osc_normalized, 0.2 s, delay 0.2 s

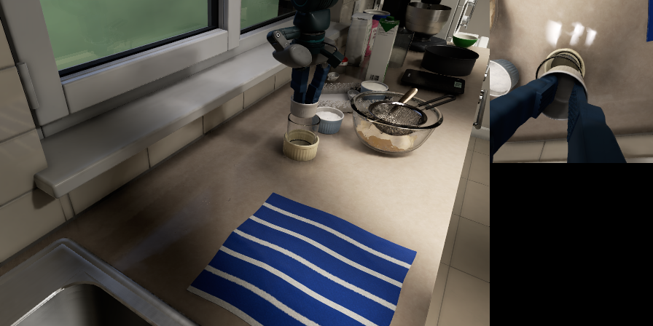R 695 -339 1054, 2 -7 -100, 45 89 -5, 20. Camera 398 391 1407, 43 -71 -56, -84 -54 4

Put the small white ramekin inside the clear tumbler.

[-0.001, -0.001, 0.000, 0.000, 0.000, 0.000, 0.40]
